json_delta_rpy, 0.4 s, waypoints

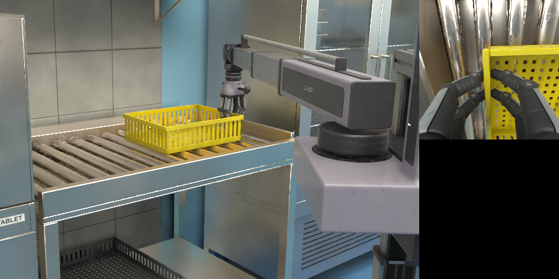R 263 -934 132, 0 0 -100, 77 64 0, 0, tips 18 -7 147, 18 9 147, -18 9 147, -18 -7 146. Camera 346 1144 573, 0 -97 -24, -100 0 2

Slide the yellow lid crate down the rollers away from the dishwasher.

{"arm": {"position": {"x": 0.0, "y": 0.1, "z": -0.1}, "rotation": {"roll": -0.1, "pitch": -0.1, "yaw": -0.1}, "grip": 0.18, "thumb": {"thumb_x": 0.0, "thumb_y": -13.8, "thumb_z": 0.1}, "index": {"index_x": 0.0, "index_y": 12.6, "index_z": 0.0}, "middle": {"middle_x": 0.0, "middle_y": 12.6, "middle_z": 0.0}, "ring": {"ring_x": 0.0, "ring_y": -13.6, "ring_z": 0.0}}}
